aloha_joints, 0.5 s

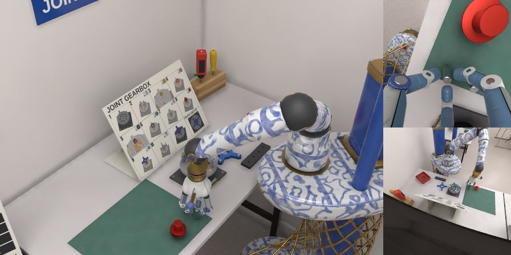R joints -58 49 -59 118 58 49 18, 454 79 47, 0 0 -100, 58 -81 0, 23, tips 0 -19 146, 17 10 147, -17 10 146. Torso joints 580. Base. Camera 663 1025 1148, -16 -77 -62, -98 20 0
[-1.006, 0.855, -1.030, 2.058, 1.013, 0.863, 0.316, 0.16, 0.000, -0.019, 0.146, 0.017, 0.010, 0.147, -0.017, 0.010, 0.146, 0.580, 0.000, 0.000, 0.000]

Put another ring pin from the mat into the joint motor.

[-1.005, 0.856, -1.028, 2.057, 1.016, 0.861, 0.313, 0.09, 0.000, -0.015, 0.146, 0.012, 0.007, 0.147, -0.013, 0.008, 0.146, 0.580, 0.000, 0.000, 0.000]
